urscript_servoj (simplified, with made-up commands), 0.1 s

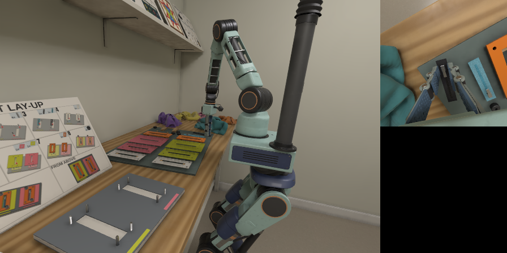R joints 29 30 -26 121 23 34 118, 285 -321 32, 0 0 -100, 17 98 0, 22. Torso joints 335. Base. Camera 47 845 359, 29 -93 -24, -95 -31 6
servoj([0.5050, 0.5308, -0.4582, 2.1062, 0.4062, 0.5893, 2.0667])
rq_move(214)
set_torso([0.335])
set_base([0.000, 0.000, 0.0000])

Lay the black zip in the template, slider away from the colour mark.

servoj([0.5056, 0.5348, -0.4577, 2.1068, 0.4112, 0.5856, 2.0710])
rq_move(233)
set_base([0.000, 0.000, -0.0001])
